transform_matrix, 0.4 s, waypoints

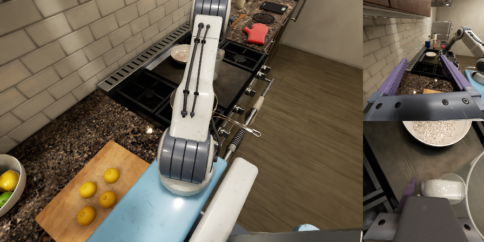R 585 -720 66, 40 -29 -87, -53 -85 4, 33. L 602 105 489, 27 -96 -8, -96 -27 11, 80. Camera 202 -59 678, 33 -47 -82, -81 -58 0
right matrix: 0.748 -0.527 0.404 0.585 -0.439 -0.849 -0.295 -0.720 0.499 0.043 -0.866 0.066; gripper: 0.033
left matrix: 0.122 -0.956 0.268 0.602 -0.045 -0.275 -0.960 0.105 0.991 0.106 -0.076 0.489; gripper: 0.080

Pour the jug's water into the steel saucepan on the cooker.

right matrix: 0.748 -0.527 0.404 0.582 -0.438 -0.849 -0.295 -0.719 0.498 0.044 -0.866 0.069; gripper: 0.040
